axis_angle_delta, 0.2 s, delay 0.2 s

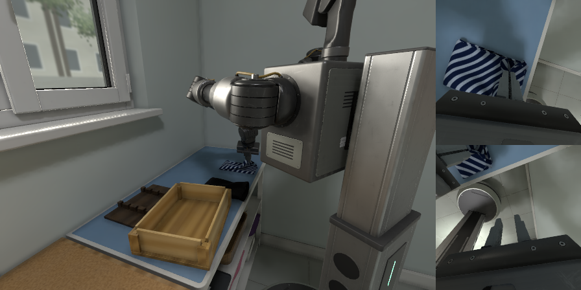R 426 -221 183, -12 -8 -99, 54 -84 0, 26. L 503 -81 57, 36 -32 -88, -72 -69 -5, 2. Base. Camera -296 565 456, 83 -48 -29, -50 -86 -2

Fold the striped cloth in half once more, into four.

right position: 0.0 0.0 0.0; rotation: -0.87 0.44 -0.24 0.1
left position: -2.2 -1.7 -1.6; rotation: 0.90 -0.01 0.43 1.1; gripper: 0.1
base: 0.0 0.0 0.0
